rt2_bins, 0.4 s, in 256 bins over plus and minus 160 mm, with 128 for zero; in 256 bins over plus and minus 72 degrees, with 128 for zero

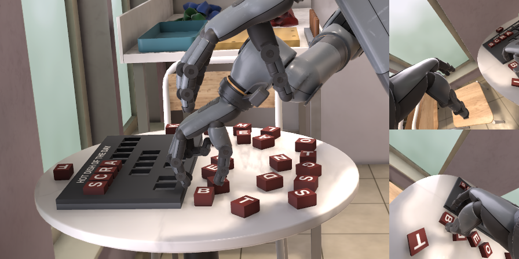R 477 -127 46, 1 -1 -100, 99 -15 1, 36, tips 17 20 124, 26 73 125, 6 73 124, -13 40 67. L 426 100 236, 0 0 -100, -100 0 0, 96, tips 17 13 122, 29 -106 123, 6 -107 125, -18 -107 121. Base. Camera 468 872 419, 2 -96 -28, -100 0 -6

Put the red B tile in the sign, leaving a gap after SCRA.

0 127 128 126 128 128 128 158 128 128 128 128 128 128 128 128 128 128 128 128 128 128 128 128 128 128 0 128 128 128 128 128 128 128 128 128 128 128 128 128 128 128
